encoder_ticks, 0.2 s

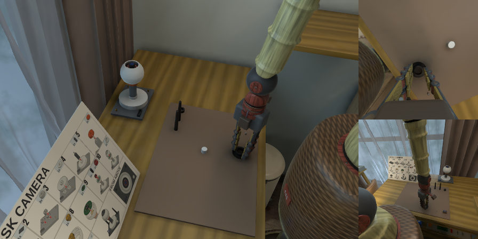R joints 32 3 57 111 -1 8 -84, 314 -174 39, 0 -1 -100, 80 -60 0, 32. Torso joints 271. Camera 541 537 829, -2 -72 -69, -100 -4 6
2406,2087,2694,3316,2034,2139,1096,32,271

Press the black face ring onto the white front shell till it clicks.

2407,2046,2690,3328,2037,2171,1093,20,271
